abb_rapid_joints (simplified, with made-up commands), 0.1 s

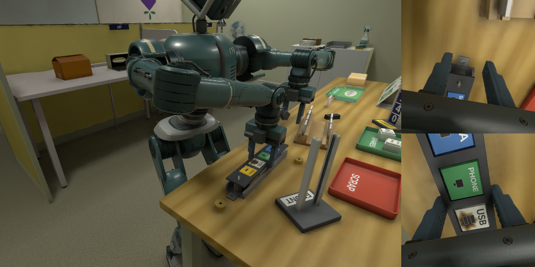R joints 95 11 -103 109 -90 78 -9, 341 21 873, 0 0 -100, 96 28 0, 59. L joints 84 67 -76 142 95 -97 1, 283 224 946, 0 0 -100, 96 27 0, 42. Torso joints 351. Base. Camera 740 -466 1266, -75 49 -45, 55 84 0
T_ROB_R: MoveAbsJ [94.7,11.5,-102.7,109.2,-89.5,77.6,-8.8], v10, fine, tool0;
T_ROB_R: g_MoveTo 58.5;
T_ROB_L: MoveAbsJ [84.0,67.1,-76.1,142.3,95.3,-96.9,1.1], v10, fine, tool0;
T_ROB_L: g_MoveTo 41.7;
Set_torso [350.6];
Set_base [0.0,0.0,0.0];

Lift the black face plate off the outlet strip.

T_ROB_R: MoveAbsJ [95.0,11.6,-102.3,109.3,-89.0,78.0,-8.9], v20, fine, tool0;
T_ROB_R: g_MoveTo 48.5;
